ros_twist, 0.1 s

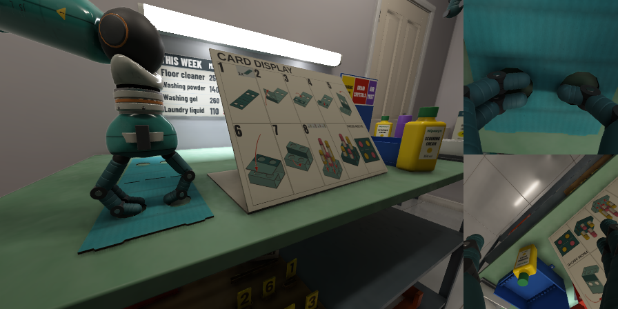R 536 -287 309, 0 0 -100, 0 100 0, 126, tips 0 -75 146, 12 74 147, -12 74 147. L 367 218 1, 1 1 -100, 69 -72 0, 28, tips 0 26 130, 12 -19 131, -12 -21 131. Base. Head 17 11. Camera 186 28 135, 94 29 -20, 30 -96 0

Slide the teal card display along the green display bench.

right_twist: {linear: {x: 0.000, y: 0.000, z: 0.000}, angular: {x: 0.00, y: 0.00, z: 0.00}}
right_gripper: {position: 0.126}
right_thumb: {thumb_x: 0.000, thumb_y: 0.000, thumb_z: 0.000}
right_index: {index_x: 0.000, index_y: 0.000, index_z: 0.000}
right_middle: {middle_x: 0.000, middle_y: 0.000, middle_z: 0.000}
left_twist: {linear: {x: -0.052, y: -0.062, z: 0.000}, angular: {x: 0.01, y: -0.02, z: 0.26}}
left_gripper: {position: 0.013}
left_thumb: {thumb_x: 0.000, thumb_y: -0.010, thumb_z: -0.010}
left_index: {index_x: 0.000, index_y: 0.018, index_z: -0.008}
left_middle: {middle_x: 0.000, middle_y: 0.000, middle_z: 0.000}
cmd_vel: {linear: {x: 0.000, y: 0.000}, angular: {z: 0.00}}
head: {pan: 0.00, tilt: 0.00}
